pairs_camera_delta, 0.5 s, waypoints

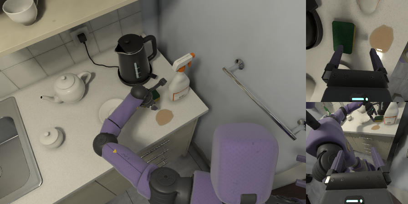R 400 185 587, -87 -15 46, 44 -64 63, 68. L -9 -3 987, 23 16 96, 52 81 -27, 68. Camera 925, -4 -50 -87

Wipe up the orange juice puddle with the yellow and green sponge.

R: position x=+0 y=+0 z=+0 | L: position x=-3 y=-15 z=+18
